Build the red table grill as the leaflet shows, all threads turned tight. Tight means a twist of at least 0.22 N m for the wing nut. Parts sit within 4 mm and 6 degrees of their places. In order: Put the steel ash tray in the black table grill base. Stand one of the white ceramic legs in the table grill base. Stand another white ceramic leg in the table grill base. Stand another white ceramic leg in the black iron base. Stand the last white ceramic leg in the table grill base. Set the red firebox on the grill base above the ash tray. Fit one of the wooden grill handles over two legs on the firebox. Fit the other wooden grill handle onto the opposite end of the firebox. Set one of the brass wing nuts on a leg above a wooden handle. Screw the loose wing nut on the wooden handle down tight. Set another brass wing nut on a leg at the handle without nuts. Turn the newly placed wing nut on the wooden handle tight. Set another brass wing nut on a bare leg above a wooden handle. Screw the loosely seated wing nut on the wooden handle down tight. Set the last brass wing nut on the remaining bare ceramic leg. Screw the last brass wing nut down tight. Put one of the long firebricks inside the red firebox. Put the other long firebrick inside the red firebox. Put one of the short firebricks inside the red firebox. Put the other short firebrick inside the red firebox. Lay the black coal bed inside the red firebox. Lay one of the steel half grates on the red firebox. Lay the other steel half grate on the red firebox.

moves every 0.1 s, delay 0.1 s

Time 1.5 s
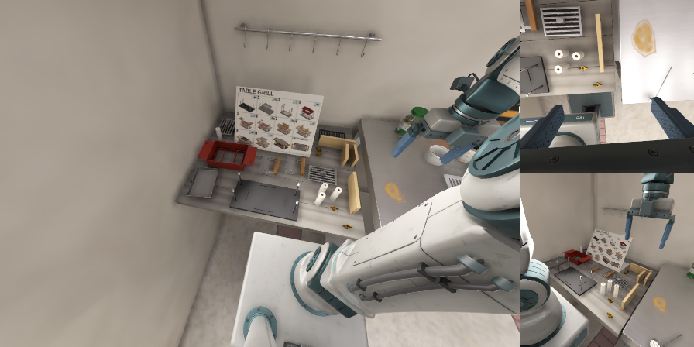C555 R605589325500600499598500482110e547518260

hold
R492503501
R480507503
R463513506
R451517509500499500460
R445520510500499500460
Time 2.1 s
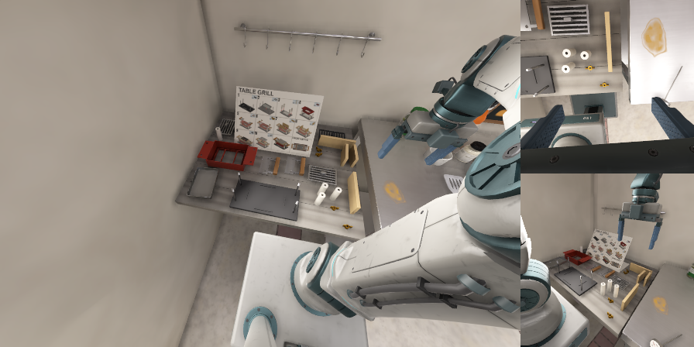C555 R593594327500600499598499483092e543518256

R443521510500499500460
R443522509500499501460
R443522509
R443522510
R443522510500499500500
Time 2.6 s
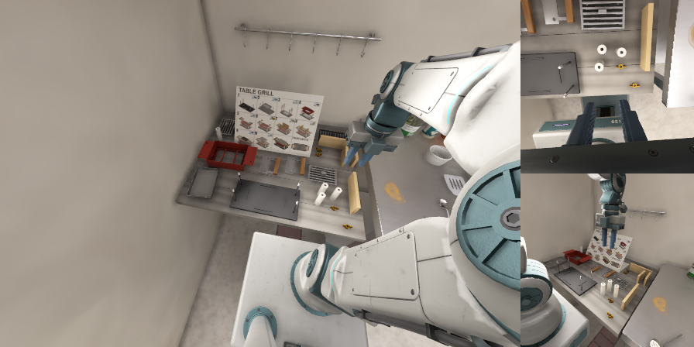C555 R564605331500600499599499484030e540518252

R443522510
R443521510500499501500
R443521510
R443522510500499501500
R443522509
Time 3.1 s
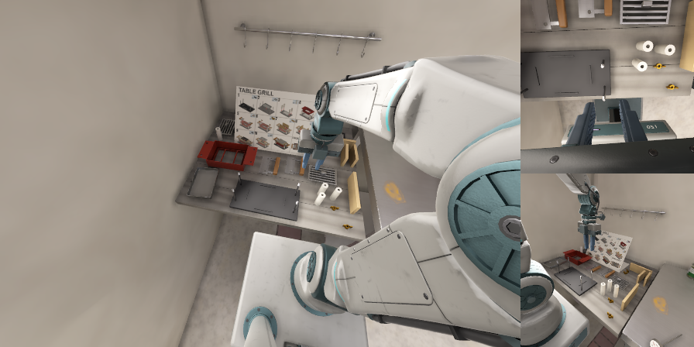C555 R536616336501600499599499485030e541518258

R443522510501499501500
R444521510501499501500
R443521510500498501500
R443521510
R443522510
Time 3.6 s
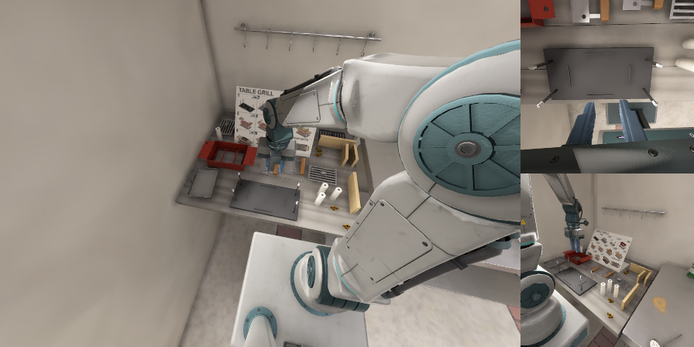C555 R507626341500600499599500488030e541519276

R444522510
R444522510501499500500
R443521510
R443522510500499501500
R444523510500499501500e474524542
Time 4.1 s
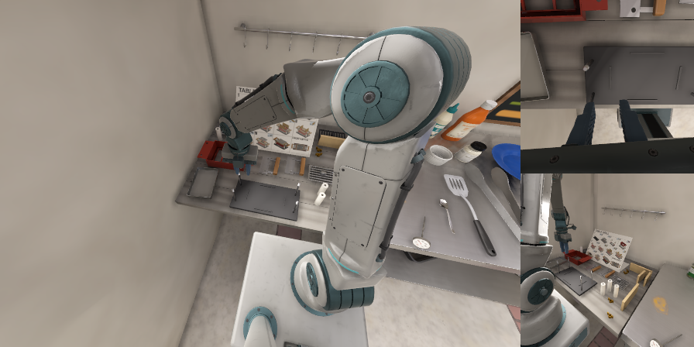C555 R479637345501600500599499489030e533527299

R446526510
R448529509
R451534508500499501500
R456540508
R464546507
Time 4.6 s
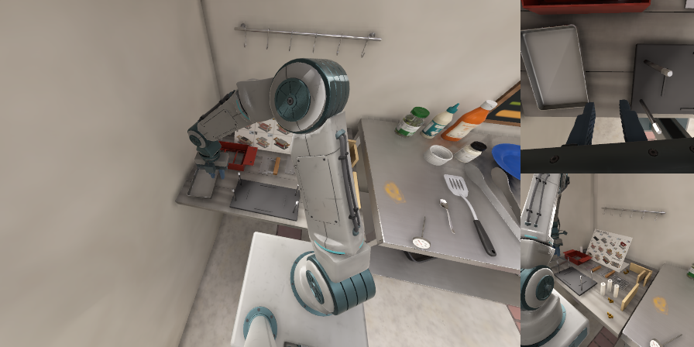C555 R454653350500600499600500490030e516542316

R475544505501499500500
R487536503
R496523502
hold
hold
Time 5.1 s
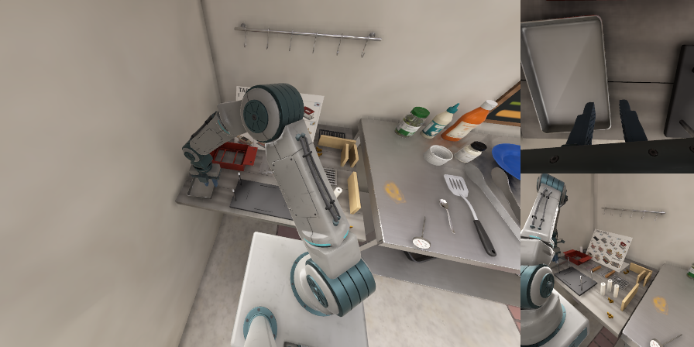C555 R446669351500600500600500491030e506553322

hold
hold
hold
R501502500
R501511502
R502522504
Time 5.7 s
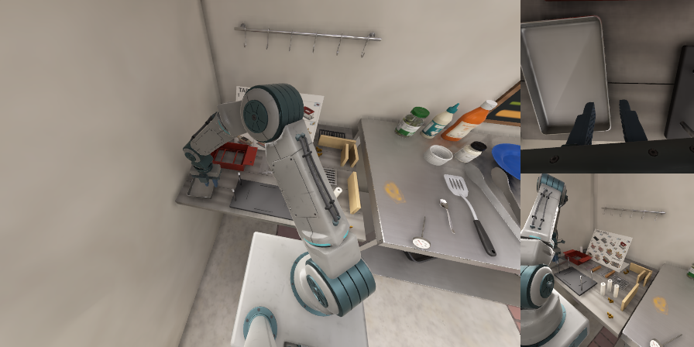C555 R447670351500600500600500491030e506553322

R502525503
R501521501
R500512500
hold
hold
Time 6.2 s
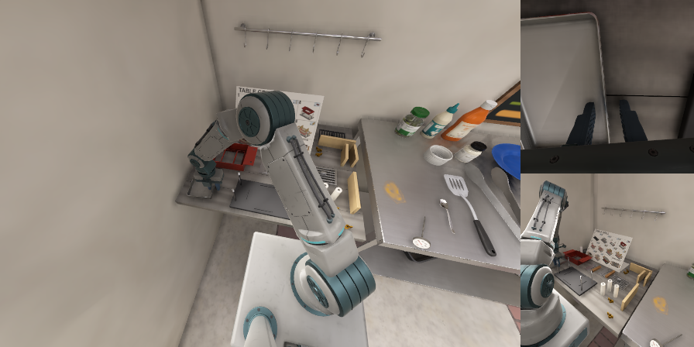C555 R447679352500600500600500491030e503558325

hold
R501500499500500500470
hold
R500500500
hold
hold
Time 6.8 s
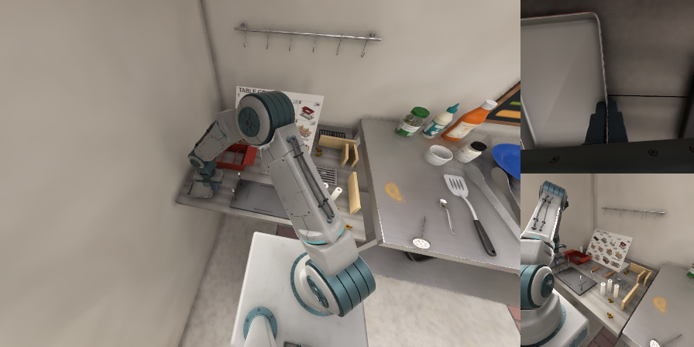C555 R447679352500600500600500491002e503558325

hold
R502487499500497501500e510494501
R505472499500493501500
R513456498500485501500
R520449496500477500500
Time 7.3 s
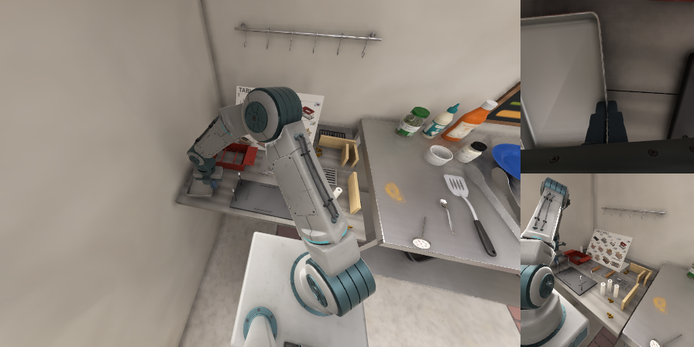C555 R449670352500600500600500501002e509552323

R526446495500472500500
R530447495500469500500
R536452495500468500500
R542460496500467500500
R550476498500466500500
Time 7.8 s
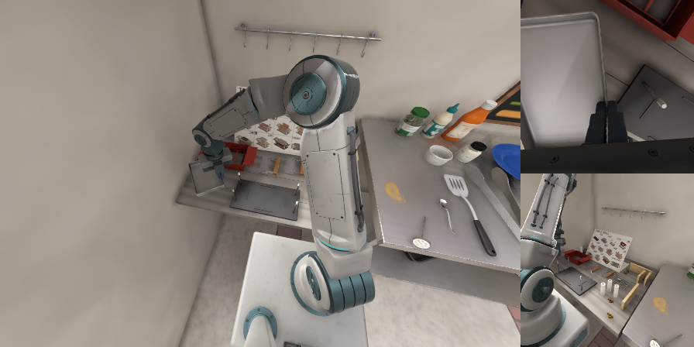C555 R465645349500600500586500552002e529537314

R557490501500466500500
R560497501500467500500e543489488
R560496501500468500500e543490485
R560497498501469500500
R558503496500472500500
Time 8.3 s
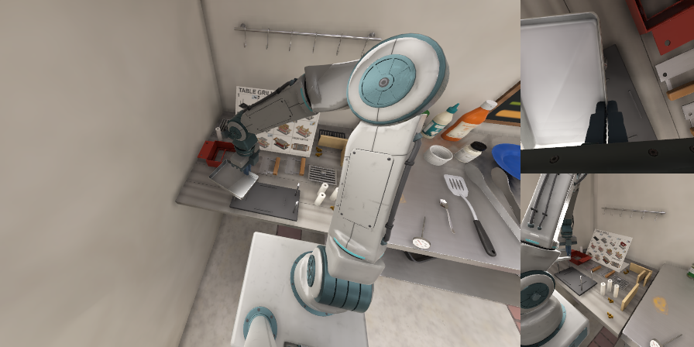C555 R494642350500600500544500590002e550531306

R552517493500477500500
R545532494500483500500
R534545498500491500500
R523549503
R512542507
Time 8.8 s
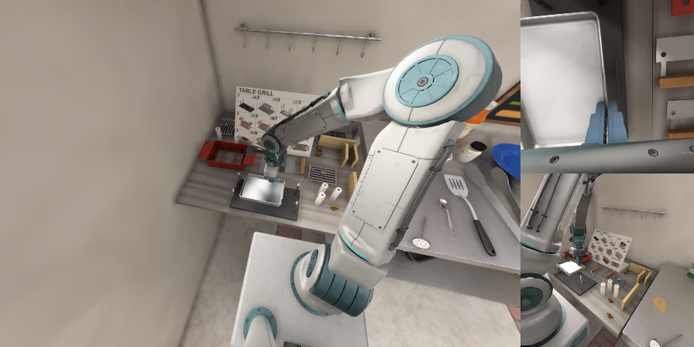C555 R514658348500600500521500598002e559534310

R505530508e500518525
R502515505
R501506502
hold
hold
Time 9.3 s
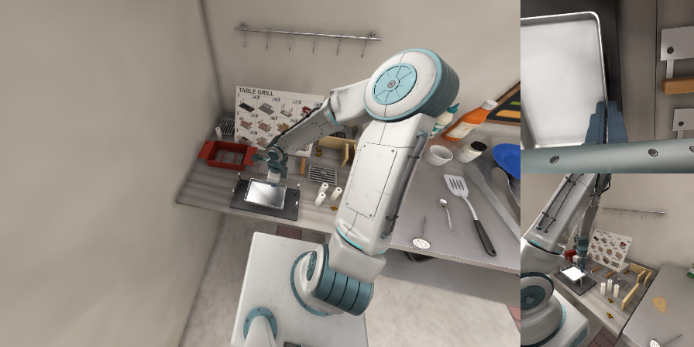C555 R516667350500600500521500598002e559539317

hold
R500507501
R500514501
R500518501
R500516501
R501512500
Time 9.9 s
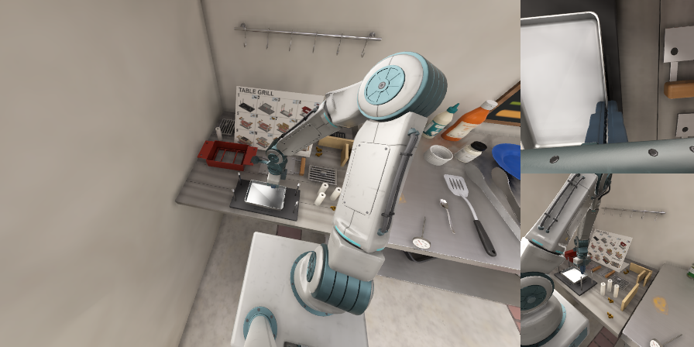C555 R516672351500600500521500598002e558542321

R501508500
R500504500
hold
R500501500
hold
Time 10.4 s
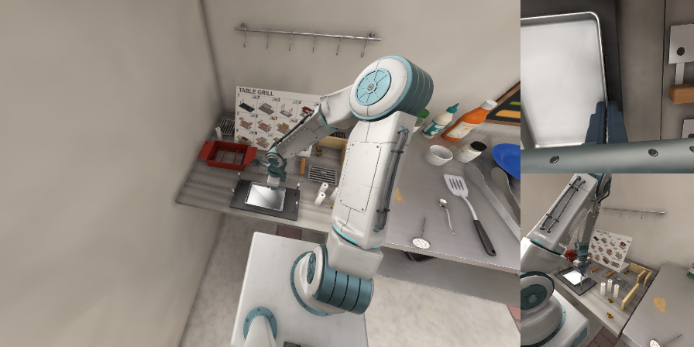C555 R516675351500600500521500598002e557543323

hold
R500500500
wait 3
R500500500500500500512
R500501500
hold
hold
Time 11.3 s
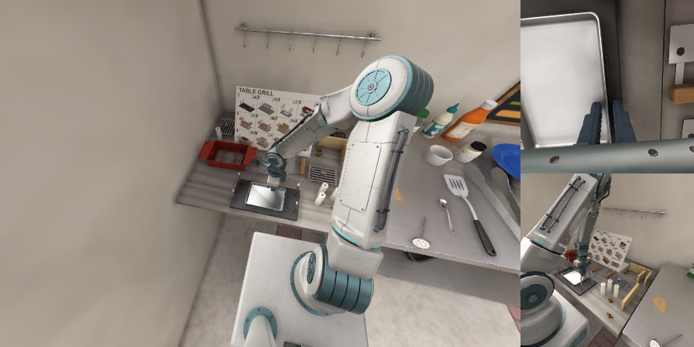C555 R516675351500600500521500598014e557543323

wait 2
R500488500
R503474500500499500538
R515461502
R529459505
R543467509
R553479510
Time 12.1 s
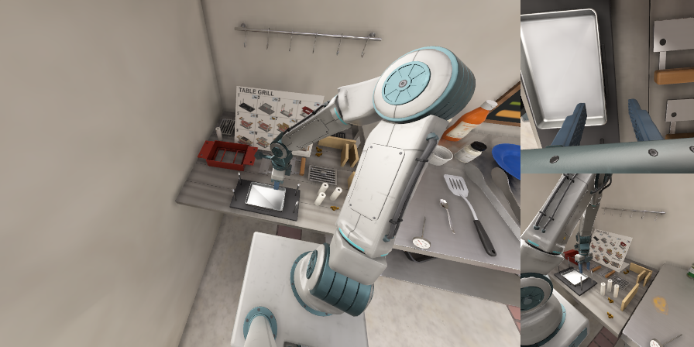C555 R523660352500600500520500598052e566535309

R558488508500499500500
R560492504
R560493497500499500500
R560493491e526497472
R558493483e522495468
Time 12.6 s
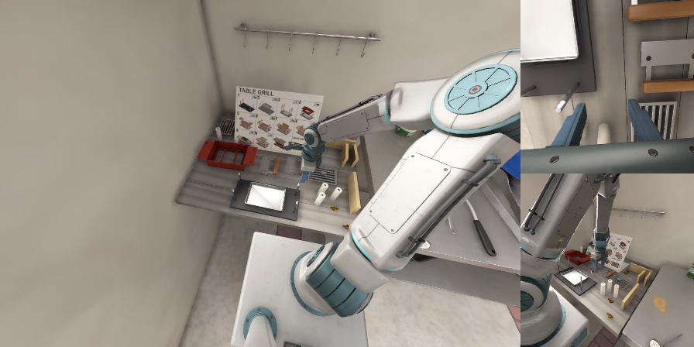C555 R552654354500600500519500598052e580533296

R556493477e517494465
R553496474500499499500
R549499473
R538506479
R525511486500500500500
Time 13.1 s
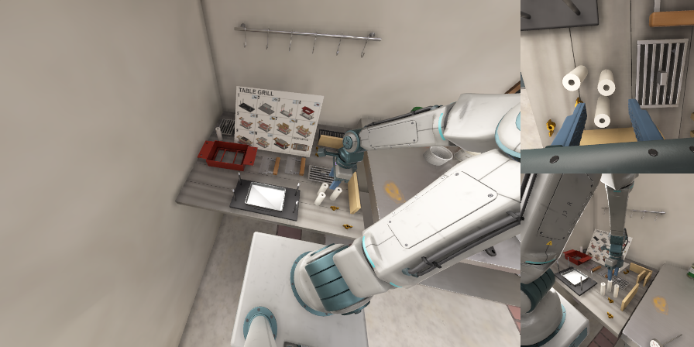C555 R579652343500600500518500598052e587531281

R512510494
hold
hold
hold
hold
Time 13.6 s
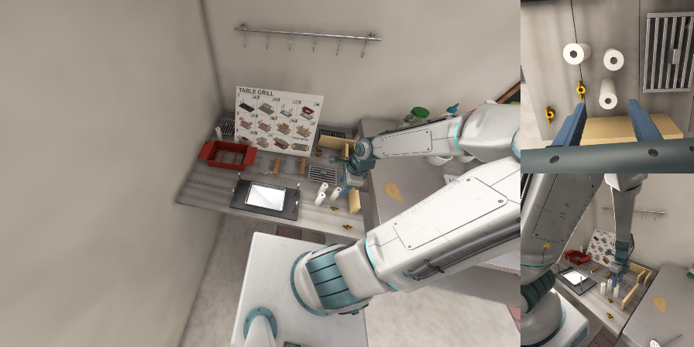C555 R583655340500600500518500598052e589532281

R500509500
R499518501
R499526501
R500526501
R500522499
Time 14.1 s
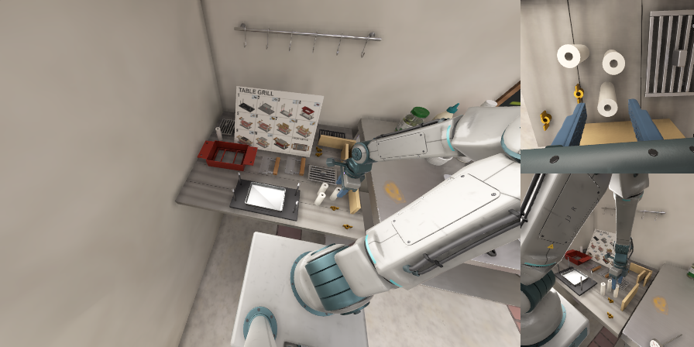C555 R583663341500600500518500598052e592536288

R500515500
R500508500
hold
hold
hold
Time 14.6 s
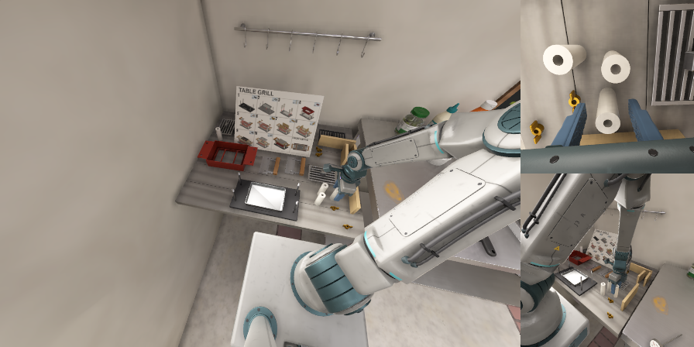C555 R583668341500600500518500598052e593538291

R500499500500500500460
R500500500500500500460
R500500500500500500460
R500500500500500500490
R500500500500500500490
R500500500500500500490
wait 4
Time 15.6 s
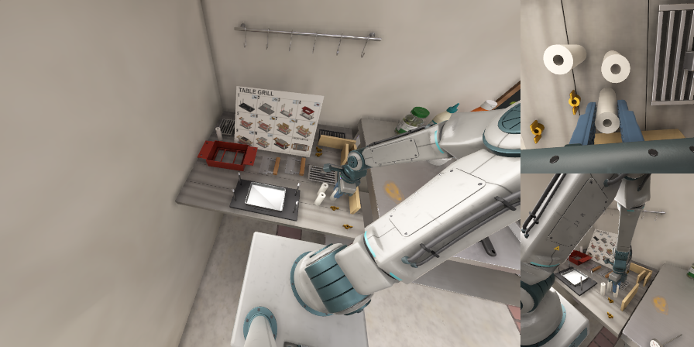C555 R583668341500600500518500598025e593538291

R501487500500499500500
R500472499500498500500
R498455495500497500500e484479464
R493447492500495500500e475475459
R482448488500494500500e464473460
R469456485500494500500
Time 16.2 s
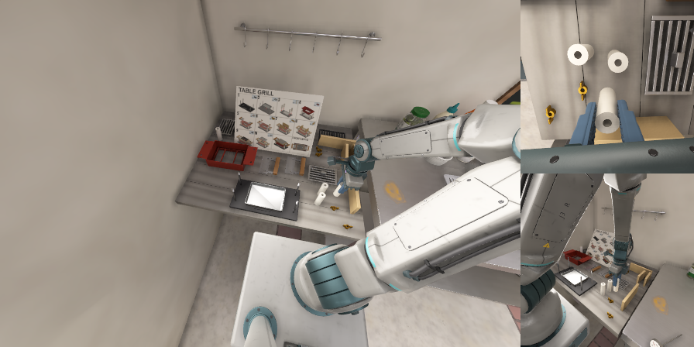C555 R582650339500600500513500599025e583527275

R455469486500494500500
R446480489500493500500
R440489493499492501500
R439494495499492501500
R439497497500493501500
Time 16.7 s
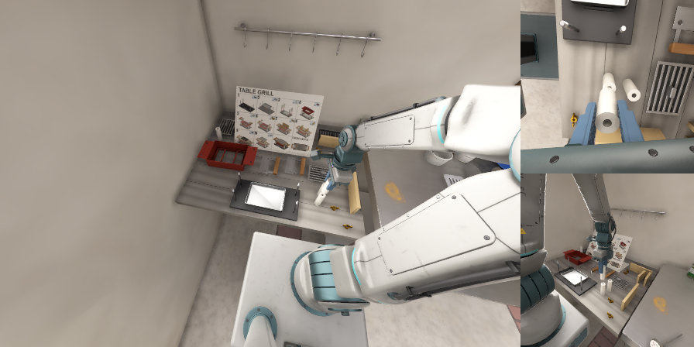C555 R558638333501600500501500600025e561520268

R439498498500493501500
R440499499500493501500e486499509
R442499500500493501500e501502516
R444500502500493501500e515505525
R446500503500493501500e515508533
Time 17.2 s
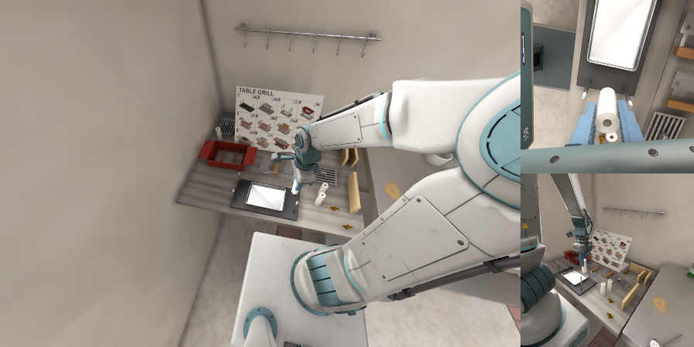C555 R529637332500600500489500599025e556520274

R445501505500493500500e506509537
R442500504500494500500e497510539
R440498504500493501500
R439496502500493501500
R439496501500493501500
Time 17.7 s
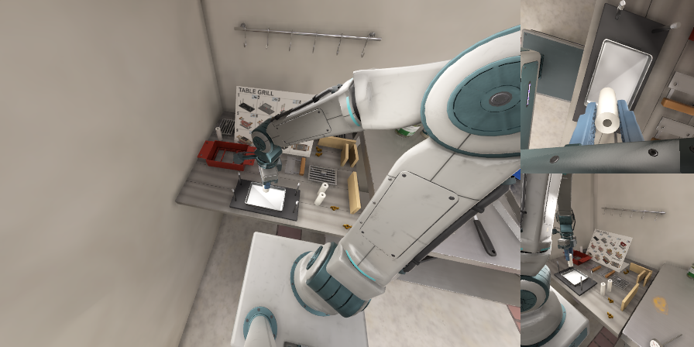C555 R500637334500600500477500597025e554525293

R440497500500494500500
R447498501500495500500
R459500503500496500500
R475501503
R490500502
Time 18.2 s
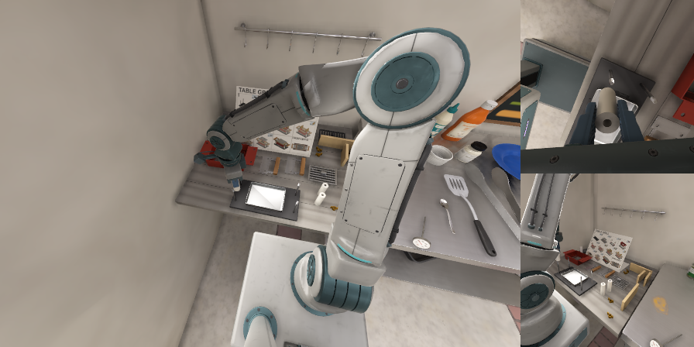C555 R475636335501600500469500595025e543531307

R498499500
hold
hold
R500504500
R500509500500500501500
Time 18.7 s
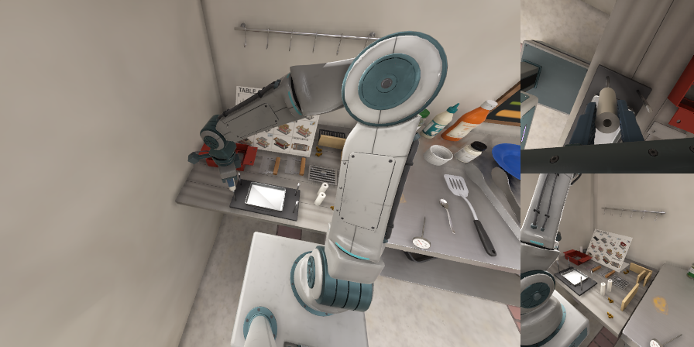C555 R474636335500600500469500595025e543531307

R501511500
R501509501
R500505500
hold
hold
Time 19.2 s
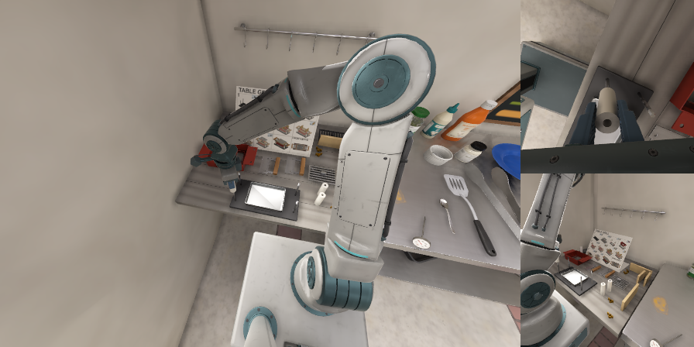C555 R473640335499600500469500595025e542532309

hold
R501511500
R500524500
R500535500
R499537500e489517523
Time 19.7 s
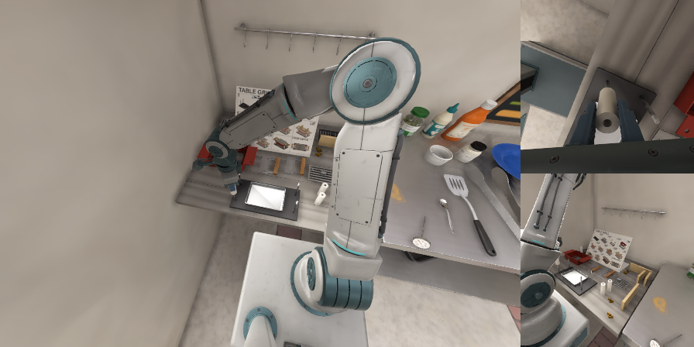C555 R473648335500600500469500595025e540535314

R500538500e488518523
R500537500
R500528500
R500517499
R500507500
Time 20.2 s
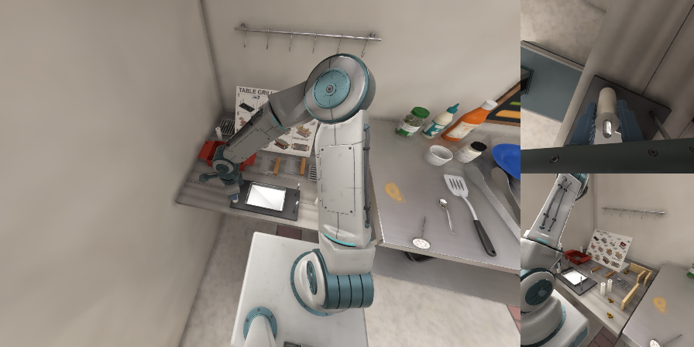C555 R473664335500600500469500595025e534543322

hold
hold
R500501500500500500513
hold
R500500500
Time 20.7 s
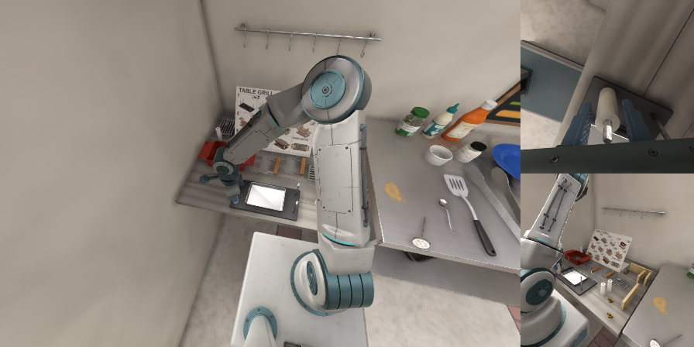C555 R473665335500600500469500595038e533543323

hold
hold
hold
R500487500
R500473501
R499459505500502501500
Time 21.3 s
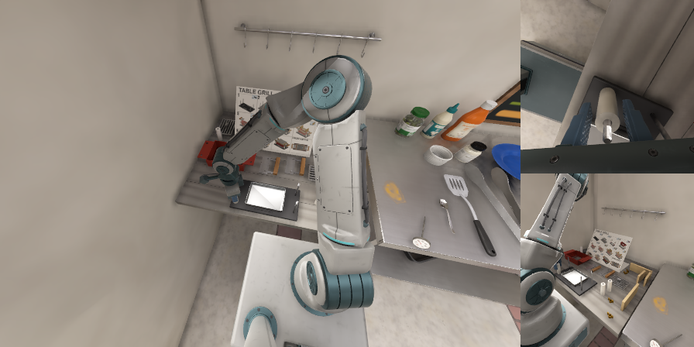C555 R473662335500600500469500595038e536541320

R496456512499506502514
R490467529499512504500
R484484545498518506500
R481498556498523507500
R480502559499525508500
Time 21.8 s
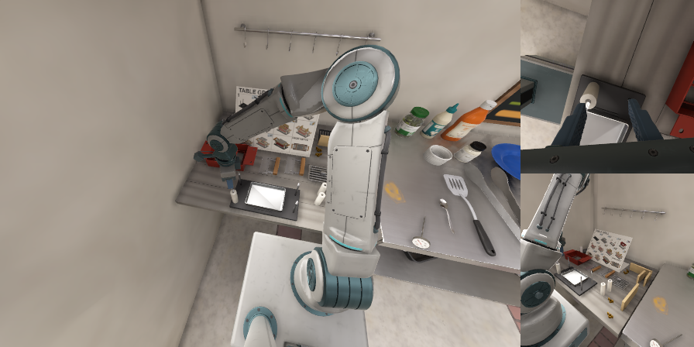C555 R469647348493600499487500599052e539541321

R481504557501526509500
R481505557502527509500e492521520
R481506559503528509500e489521519
R481505559503529509500
R481505559504529509500
